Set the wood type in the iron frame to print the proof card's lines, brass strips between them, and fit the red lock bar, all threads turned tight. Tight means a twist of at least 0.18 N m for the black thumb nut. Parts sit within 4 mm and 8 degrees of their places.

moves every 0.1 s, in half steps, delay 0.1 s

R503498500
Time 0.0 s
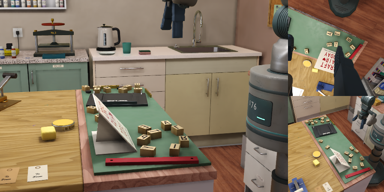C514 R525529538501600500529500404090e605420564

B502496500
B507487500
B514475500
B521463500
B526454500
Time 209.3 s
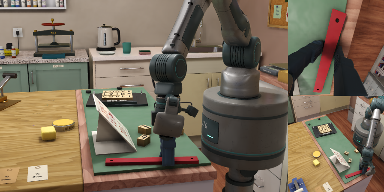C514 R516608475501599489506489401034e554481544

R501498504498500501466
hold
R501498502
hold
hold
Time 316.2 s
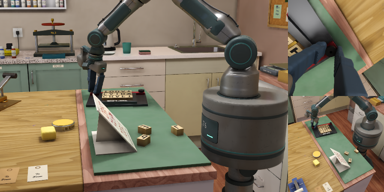C514 R439602662488598517444479581025e521482630

R511498502500566500500
R508498501501536502510
R506498501501516502508
hold
hold
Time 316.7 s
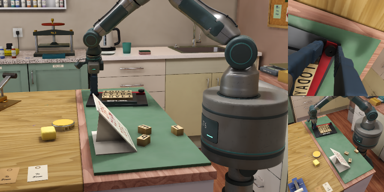C514 R441602663496598521484479596033e519484630

R502496499500498500500
R500494500500490500500
R497494502500478500500
R494494499500448500500
R491496494500418500500
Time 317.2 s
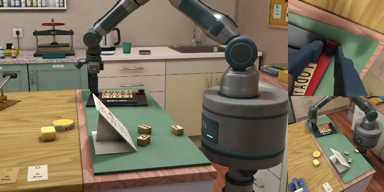C514 R440602663494598520472479594033e520483630

R490494490500402500500
R496496491500396500500
R497500490500394500500
R495498486501396502500
R497498482501396502500
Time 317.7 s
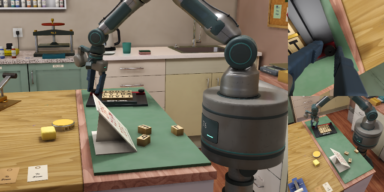C514 R437602660481598507409480535033e523481633

R500498483500394500500
R505500486500392500500
R508500484501388502500
R512498483501382502500
R515498486500380500500
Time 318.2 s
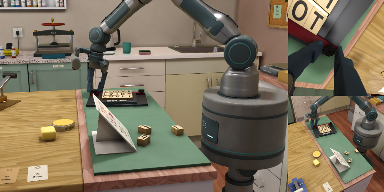C514 R438602656484598488421480442033e522484637

R516498488500380500500
R518498491500378500500
R521498494500378500500
R522498499500380500500
R521496504500380500500
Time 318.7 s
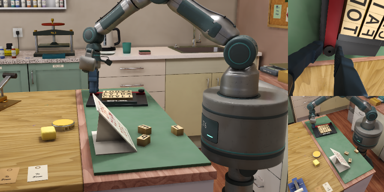C514 R442602654503598480517480404033e517491639

R519496508502380499500
R517498512502382499500
R514498512502382499500
R511498514502380499500
R505498516502380499500
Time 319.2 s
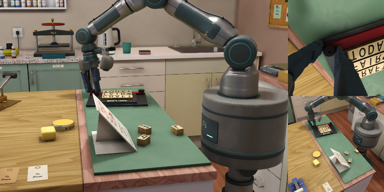C514 R446602658519598494594480472033e514494635

R500496517502380499500
R498496517500380500500
R494496515500384500500
R492498509503392500500
R490500503503406500488
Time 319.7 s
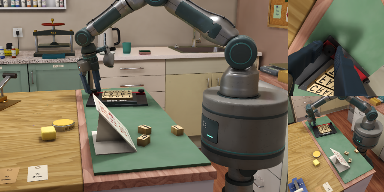C514 R444602662515598514568480570033e515490631

R494500499503436500500
R497498500501466502500
R502498499500486500500
hold
R503498500500500500493
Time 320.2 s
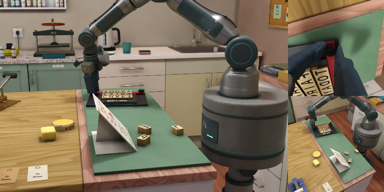C514 R443602662507598520533479592026e517487630

hold
R504498499500500500504
hold
hold
R504498499500510500500
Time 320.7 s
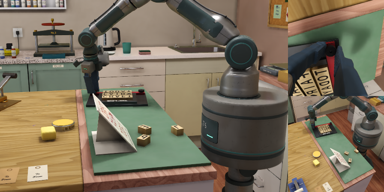C514 R443602662507598520533479592026e517487630

R506498498500524500500
R509498496500554500500
R512498493498582501500
R513498490498604501500
R512500486500616500500
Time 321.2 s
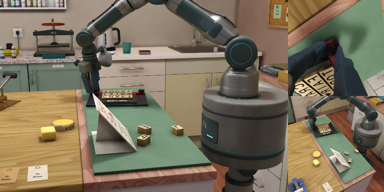C514 R444602661515598514571480567026e514491632

R511500484500620500500
R508500484500620500500
R504498482500620500500
R501498484498620501500
R498498484498620501500
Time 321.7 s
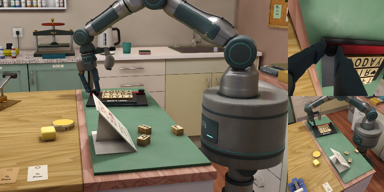C514 R445602658519598494592480467025e514494637

R495498486498620501500
R492498489500622500500
R490498490497622500500
R488498494498620501504
R488498497498620501500
